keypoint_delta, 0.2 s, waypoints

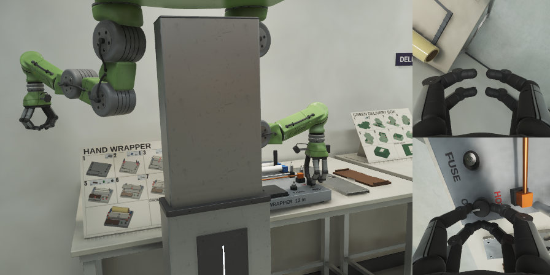R 407 383 1279, -1 100 -1, -11 1 99, 26, tips 19 -20 146, 18 21 145, -18 4 144, -18 -4 145. L -647 150 1310, 0 100 0, -61 0 -79, 14, tips 18 15 131, 18 -15 131, -18 -15 130, -18 15 131. Base. Camera 462, -1 15 99, 100 4 0

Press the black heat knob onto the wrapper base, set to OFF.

R500506500498499515501499486t500536479i499451469m500458462r500543461 L500500500t500500500i500500500m500500500r500500500 B500500500
